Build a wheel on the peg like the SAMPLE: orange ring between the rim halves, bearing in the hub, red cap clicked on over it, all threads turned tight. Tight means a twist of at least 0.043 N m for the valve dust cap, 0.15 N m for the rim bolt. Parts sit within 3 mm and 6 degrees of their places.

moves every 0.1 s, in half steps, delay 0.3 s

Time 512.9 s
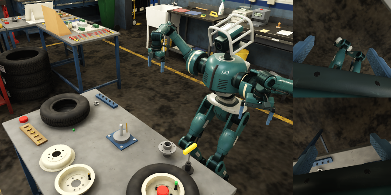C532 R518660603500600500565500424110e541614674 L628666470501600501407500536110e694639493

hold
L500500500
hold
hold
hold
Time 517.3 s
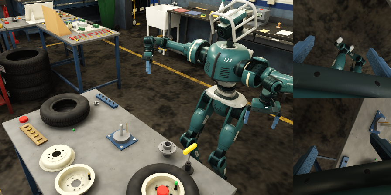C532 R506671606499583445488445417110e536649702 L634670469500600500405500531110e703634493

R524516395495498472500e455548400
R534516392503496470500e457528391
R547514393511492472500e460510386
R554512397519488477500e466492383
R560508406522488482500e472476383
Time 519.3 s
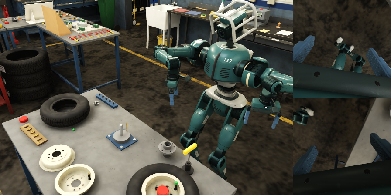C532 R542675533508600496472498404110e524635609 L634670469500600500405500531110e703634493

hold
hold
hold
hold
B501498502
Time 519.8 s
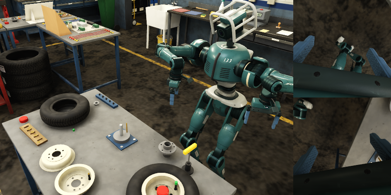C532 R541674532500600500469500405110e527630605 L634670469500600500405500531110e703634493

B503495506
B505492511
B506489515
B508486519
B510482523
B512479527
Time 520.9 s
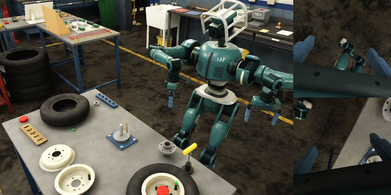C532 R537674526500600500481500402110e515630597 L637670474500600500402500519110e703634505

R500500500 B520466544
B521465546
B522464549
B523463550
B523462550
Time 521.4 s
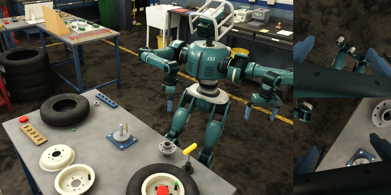C532 R533674517500600500497500400110e500630584 L640670482500600500400500503110e699634522

B524462550
B524462551
B523462551
B522463550
B522464549
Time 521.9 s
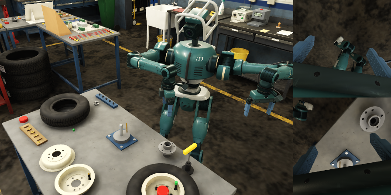C532 R529674505500600500516500401110e484630566 L641670491500600500401500484110e692634542

B522465547
B521466545
B520467543
B518469540
B517471538
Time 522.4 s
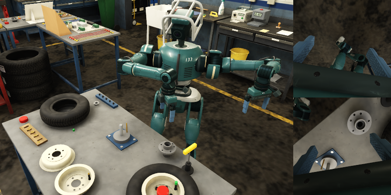C532 R528674493500600500534500406110e473630544 L641670500500600500406500466110e681634560

B516474535
B514477532
B512479528
B510482524
B509485520
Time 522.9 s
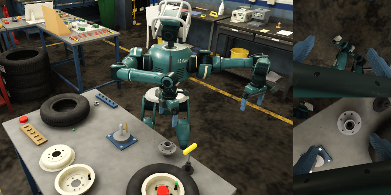C532 R529674484500600500548500412110e466630525 L639670507500600500412500453110e670634572

B507488516
B505491511
B503494507
hold
hold
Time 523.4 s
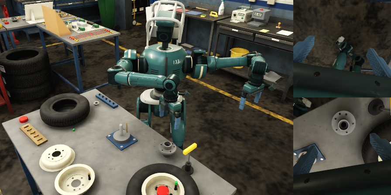C532 R530674479500600500554500416110e464630514 L638670510500600500416500446110e663634579

hold
R502516499500508500460
R502536499500520500460
R504564499500534500460
R508582498500544500463
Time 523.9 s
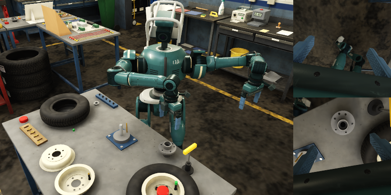C532 R530674479500600500554500416110e464630513 L638670511500600500416500445110e662634580

R508588498500546500500
R506580498500544500500
R504558499500532500500
R504538499498520501500
R502518499
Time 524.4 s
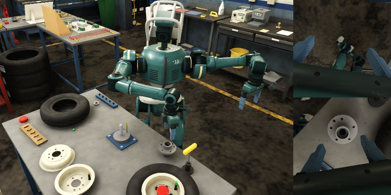C532 R531694478500600501522501402070e464638511 L638670511500600500416500445110e662634580

R500506500500502500500
hold
hold
R500502500500484500500
R498506501500464500500
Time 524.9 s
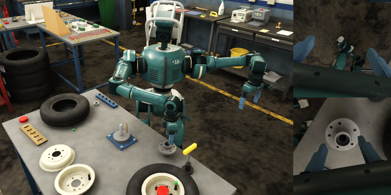C532 R532701478500600500508500400064e465642511 L638670511500600500416500445110e662634580

R496512501499444498500
R496514499499430498500
R496516499500424500500
R496516499500422500500
R496518499500426500500
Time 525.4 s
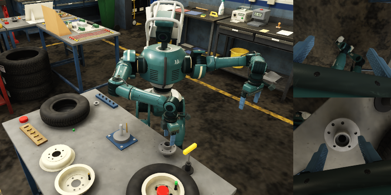C532 R531703478500600500539500408064e464643511 L638670511500600500416500445110e662634580

R496518501500434500500
R498522501500454500500
R500528500500476500500
R500528500
R500524500
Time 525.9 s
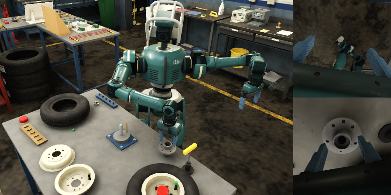C532 R530707478501600500587500452064e463646511 L637670511500600500416500445110e662634580

R500514500500500500500
R500504500500500500460
R500500500500500500460
R500500500500500500460
R500500500500500500460
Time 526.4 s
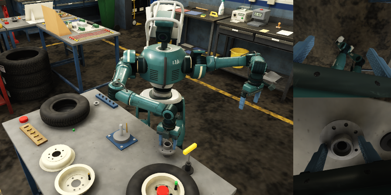C532 R530713478500600500590500457064e463650511 L638670511500600500416500445110e662634580

R500500500500500500460
R500500500500500500490
R500496500500500500490
R500480500500500500490
R498460501
R491446506
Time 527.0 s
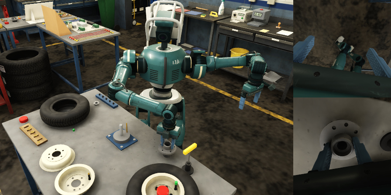C532 R530713478500600500590500457044e463650511 L638670511500600500416500445110e662634580

R477438514
R448436530
R419436548500498500500
R403440558
R400442561502498499500e394468546
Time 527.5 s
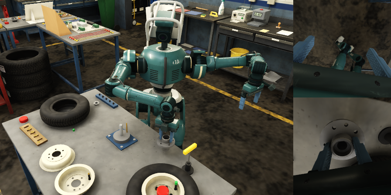C532 R527701480501600500590499457043e460644511 L638670511500600500416500445110e662634580

R407448555
R421456547501498502500
R443468535501498502500
R462480522
R482488511
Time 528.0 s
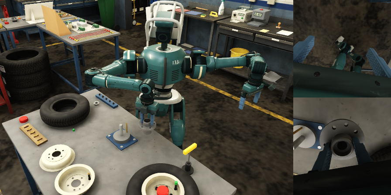C532 R501686495501600500591499459043e433636522 L637670511500600500416500445110e662634580

R495494503
hold
hold
R481500507
R458500513
R435500521
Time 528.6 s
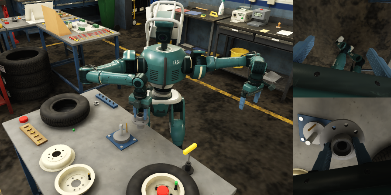C532 R494683499500600500591500460043e425635527 L638670511500600500416500445110e662634580

R420500525
R414500526
R418500527e447504567
R439506520502502499500
R462510512
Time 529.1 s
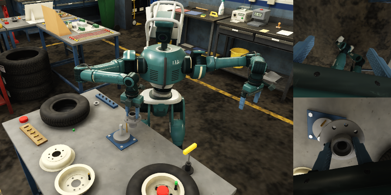C532 R481683503500600500592499460043e414637537 L637670511500600500416500445110e662634580

R483508506501500502500
hold
R500498500
hold
hold
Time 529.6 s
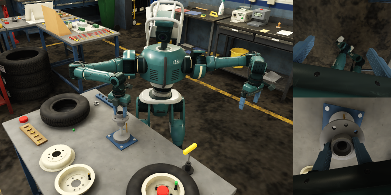C532 R467685508500600500591500459043e405639549 L637670511500600500416500445110e662634580

hold
R500498500500502500500
R500502500
R500506500
R500508500
R500508500
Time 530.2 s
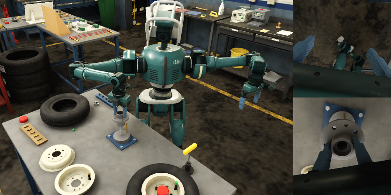C532 R467686508500600500591500458043e405639549 L637670511500600500416500445110e662634580

R501508502
R501508502
R500508500
R500508500
R500508500
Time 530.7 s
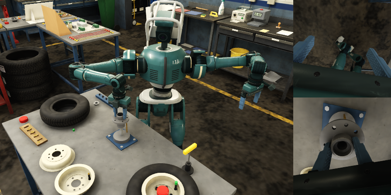C532 R467689508500600500591500458043e405640549 L637670511500600500416500445110e662634580

R500508500
R500508500
R500508500
R500508500
R500508500
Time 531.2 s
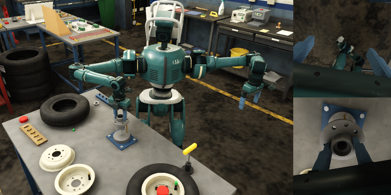C532 R467692508500600500591500458043e405641549 L637670511500600500416500445110e662634580

R501508502
R501508502
R500508500
R500508500
R500508500
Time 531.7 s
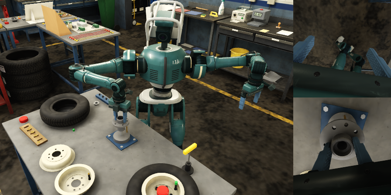C532 R467694508500600500591500458043e405642549 L637670511500600500416500445110e662634580

R502508499
R502508499
R500508500
R500508500
R500508500
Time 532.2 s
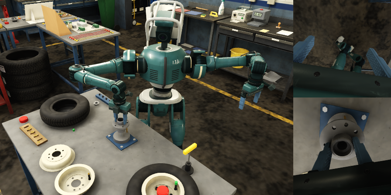C532 R467697508500600500591500458043e405643549 L637670511500600500416500445110e662634580

R500508500
R500508500
R500508500
R500508500
R500508500
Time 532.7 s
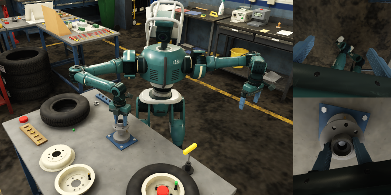C532 R467700508500600500591500458043e405644549 L637670511500600500416500445110e662634580

R500508500
R500508500
R500508500
R500508500
R500508500
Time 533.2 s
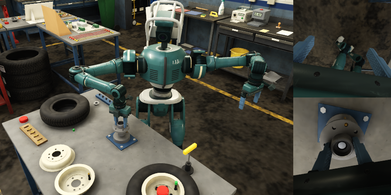C532 R467703508500600500591500458043e405645549 L637670511500600500416500445110e662634580

R500508500
R500506500
R500506500
R500498500
hold
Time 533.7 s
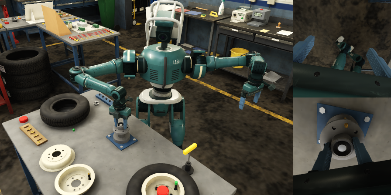C532 R467706508500600500591500458043e405646549 L638670511500600500416500445110e662634580

hold
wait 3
R500500500500500500510
R502500499500500500507
hold
hold
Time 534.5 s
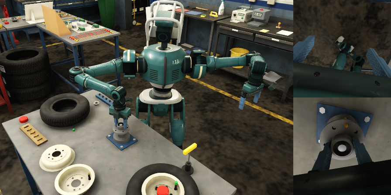C532 R467706507500600500591500458043e405646549 L637670511500600500416500445110e662634580

hold
R498486501
R498468501
R498454499500504500500
R491450496500510500540
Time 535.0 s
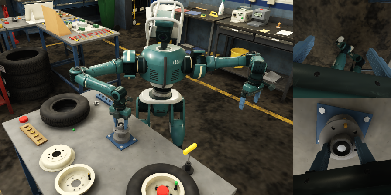C532 R467705507500600500591500458050e405646549 L638670511500600500416500445110e662634580

R469462485500530500540
R445480473500556500540
R424496462500578500540
R412508455500592500540
R405516454500596500532
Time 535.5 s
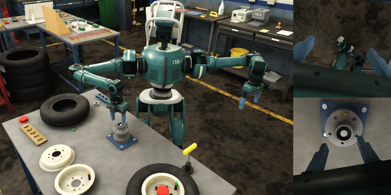C532 R462695505500600500583500444065e404644551 L638670511500600500416500445110e662634580

R404518455500598500500e493500520
R405518452499598502500
R405516452499598502500
R405518452500598500500
R405518452500598500500
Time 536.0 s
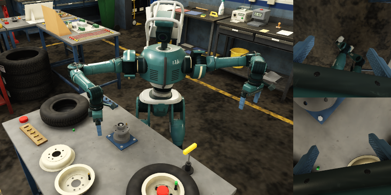C532 R438697493501600500509500400109e400645558 L637670511500600500416500445110e662634580

R405518452499598502500
R405518452499598502500
R405520452499596502500e517502462
R405522452499596502500e525502452
R417528458501586502500e533506450
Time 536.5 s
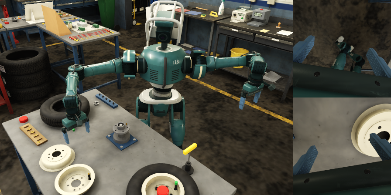C532 R412702480501600500425501434110e401646555 L638670511500600500416500445110e662634580

R433536466499572502500
R455538477499548502500
R476536486498524501500
R492524492498510501500
hold
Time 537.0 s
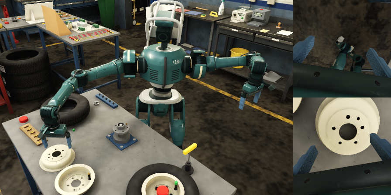C532 R390710470500600500400500507110e408648543 L638670511500600500416500445110e662634580

R499502498
hold
hold
R501514502
R499528504502500501500
R497532503
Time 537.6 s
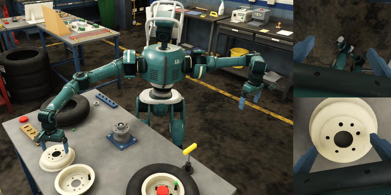C532 R388714468500600499401501514110e411651540 L638670511500600500416500445110e662634580

R498524501
R499512502
R501506502500500500460
R500506500500500500460
R498504501501500502460
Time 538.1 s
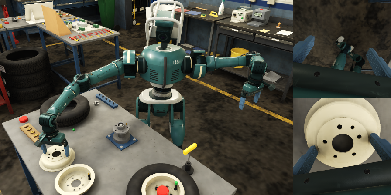C532 R387720469500600500401500514110e412653539 L638670511500600500416500445110e662634580

R498504501501500502490
R498502501502500501490
R498486501501500502490
R500464500501498502500
R507438502500492500500
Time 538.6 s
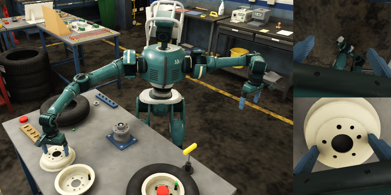C532 R388720469501600500401501514103e412653539 L638670511500600500416500445110e662634580

R520420507500480500500
R542424518499454498500
R566438530499428498500
R580454539499412498500
R587464541501404498500
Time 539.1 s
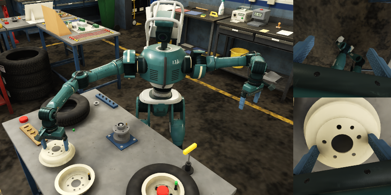C532 R389709470499600501400499507103e409648542 L637670511500600500416500445110e662634580

R589470541502402499500
R592472542501400498500
R592472542501400498500e491492521
R592472542501400498500e494488516
R590474543501402498500
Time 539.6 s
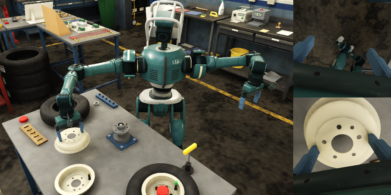C532 R410697480499600500427499432103e402645554 L637670511500600500416500445110e662634580

R590474543501402498500
R592472542499400498500
R592472542500400500500
R592472542502400499500
R589476541501402498500e512486476
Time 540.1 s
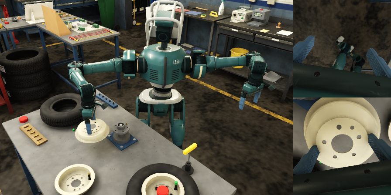C532 R434690492500600500511500401103e400643558 L637670511500600500416500445110e662634580

R587492540501406498500e515488471
R578510538500412500500e513500472
R561536530500432500500e510510477
R540556519501458498500e510512483
R519554510501480498500
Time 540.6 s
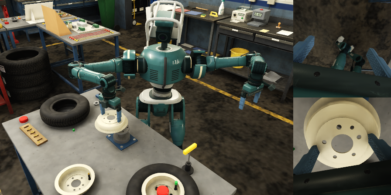C532 R458685503500600500587500450103e403641553 L637670511500600500416500445110e662634580

R507540504500492500500
R501520502
hold
R500498500
hold
